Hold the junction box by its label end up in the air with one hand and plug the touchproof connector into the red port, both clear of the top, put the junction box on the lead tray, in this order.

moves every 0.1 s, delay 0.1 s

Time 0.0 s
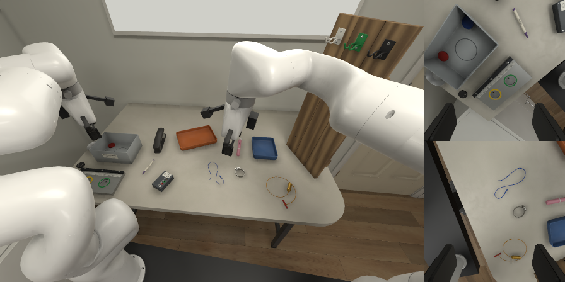C543 R515600350494600502538501593089e581555265 L389605373501600505561503421089e439556277

hold
R500502500500497500500 L503502500
R499505501500492500491 L507504499499499500500
R498511503501482499500 L516509497498497501500
R497518505502470499481 L525514494497495502496
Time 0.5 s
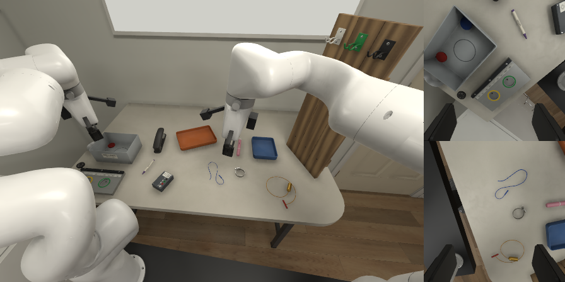C543 R514602351494600502526500597089e580555265 L392607372500600503562503422089e441557276

R497523506501463498500 L532517493496494502500
R496524507501461498469 L533517493495494502494
R496524507501461499500 L533517493495494502500
R496523506502461499484 L535516493496494503497e515506492
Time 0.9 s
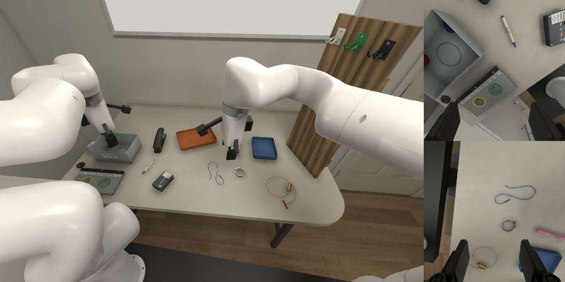C543 R513611353496600500472499596058e579556268 L406614369497600497569500427083e446558272

R497522507502461499500 L533515493496494503500e515506493
R495524507501460499485 L533516493496494502500e512505494
R496524507501461499500 L533516492496494502500e510505494
R497523507501461499487 L534515493496494503496e509504495
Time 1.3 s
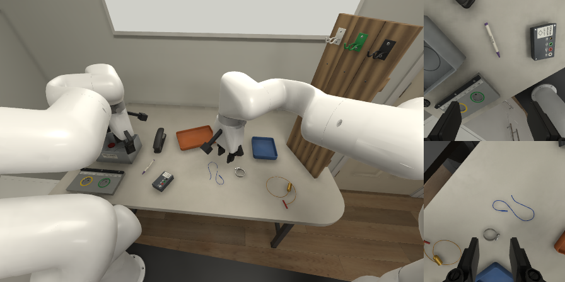C543 R511621356497600500425498566035e577557271 L419620367494599491575499434080e451561269

R497523507501461499500 L534517493496494503500e508504496
R497524507501461499492 L533517493496494503500e506503497
R496523506501461499500 L533518493496495503500e506503498
R496523505500461499500 L532519493496494503500e505502500
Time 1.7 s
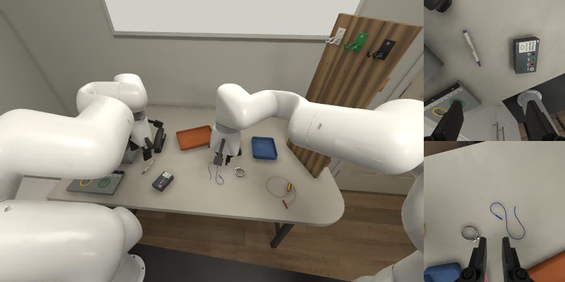C543 R510630359499600500401499517019e575558274 L433627364490598485580499440076e454562268

R497524504500461499500 L531521493496494503500e505502501
R498524504500461499500 L530522494496494503500e504501503
R499522503500465500500 L524522495497495503500
R499519502500470500500 L517522497498496502500
